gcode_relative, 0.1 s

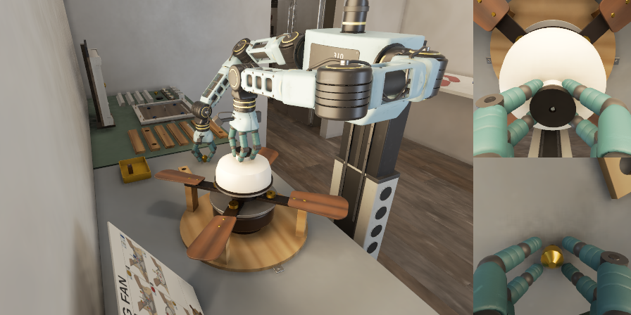R 349 -480 10, 0 0 -100, 86 -51 0, 22, tips 18 -19 131, 19 19 131, -19 19 131, -19 -19 131. L 387 -17 239, 2 0 -100, -2 -100 -1, 19, tips 19 18 130, 19 -17 130, -19 -17 130, -19 18 129. Base. Camera 744 684 631, -38 -80 -46, -90 43 -1

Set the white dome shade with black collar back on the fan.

T1 G91 G1 X0.0 Y0.0 Z0.0 A0.0 B0.0 C0.0 S22.0
T2 G91 G1 X0.1 Y-0.1 Z-1.5 A0.0 B0.0 C0.0 S4.6
